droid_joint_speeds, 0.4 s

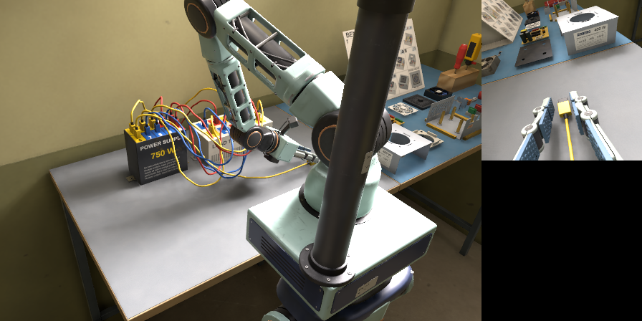R joints -17 61 -22 124 -86 40 2, 375 -271 38, 0 -86 -51, -100 0 0, 30. Torso joints 439. Base. Camera -370 523 717, 67 -49 -55, -56 -82 4

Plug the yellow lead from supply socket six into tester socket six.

[0.01, 0.13, 0.01, -0.05, -0.06, -0.02, 0.11, 0.78, 0.000, 0.000, 0.000, 0.000]
